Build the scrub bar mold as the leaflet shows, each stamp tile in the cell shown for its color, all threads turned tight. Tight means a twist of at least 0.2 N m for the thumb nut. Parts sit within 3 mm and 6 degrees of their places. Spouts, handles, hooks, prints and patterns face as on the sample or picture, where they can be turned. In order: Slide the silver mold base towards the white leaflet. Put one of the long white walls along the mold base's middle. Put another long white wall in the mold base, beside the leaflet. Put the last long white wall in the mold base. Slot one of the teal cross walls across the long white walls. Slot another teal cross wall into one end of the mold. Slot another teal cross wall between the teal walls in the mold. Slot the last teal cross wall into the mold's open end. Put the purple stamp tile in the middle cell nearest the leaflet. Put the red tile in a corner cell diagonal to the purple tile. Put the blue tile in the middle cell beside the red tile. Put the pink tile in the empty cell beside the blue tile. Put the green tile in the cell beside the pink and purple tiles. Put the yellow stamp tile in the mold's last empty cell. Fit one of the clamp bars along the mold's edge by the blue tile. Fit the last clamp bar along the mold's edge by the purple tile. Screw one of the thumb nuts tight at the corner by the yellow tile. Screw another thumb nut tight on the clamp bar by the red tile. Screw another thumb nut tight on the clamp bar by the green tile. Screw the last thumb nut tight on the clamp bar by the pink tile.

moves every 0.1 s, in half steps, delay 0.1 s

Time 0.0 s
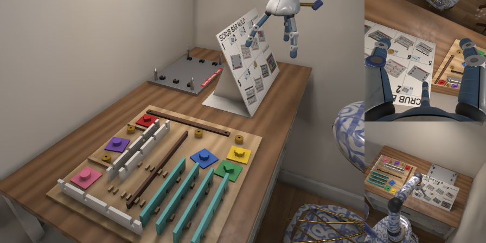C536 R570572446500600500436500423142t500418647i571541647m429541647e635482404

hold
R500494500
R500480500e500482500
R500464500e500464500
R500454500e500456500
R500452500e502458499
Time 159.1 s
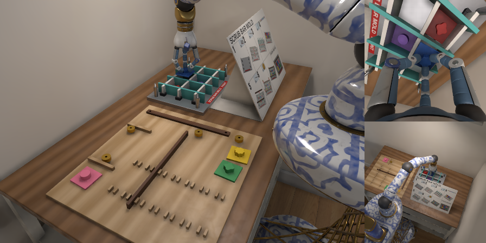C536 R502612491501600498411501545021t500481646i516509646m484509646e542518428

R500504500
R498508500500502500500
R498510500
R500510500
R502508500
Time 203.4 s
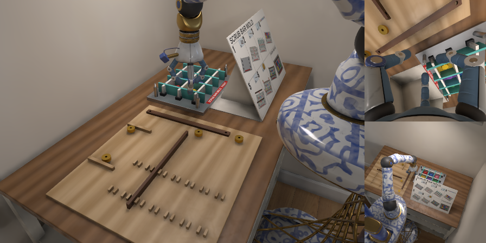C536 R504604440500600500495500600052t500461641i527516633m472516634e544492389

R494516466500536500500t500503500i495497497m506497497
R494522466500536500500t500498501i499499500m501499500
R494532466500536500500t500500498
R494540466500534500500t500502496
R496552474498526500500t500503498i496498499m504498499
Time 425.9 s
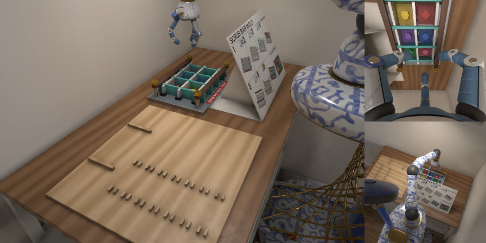C536 R504587495500600501446499584059t500462639i532519639m468518639e559505437

hold
hold
hold
hold
hold
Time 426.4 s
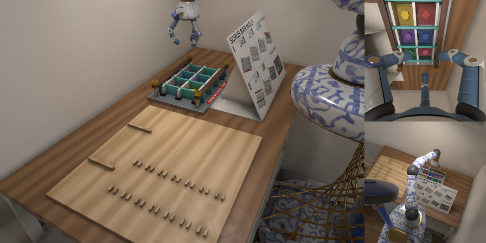C536 R504587495500600501446500584059t500462639i532519639m468518639e559506437

done
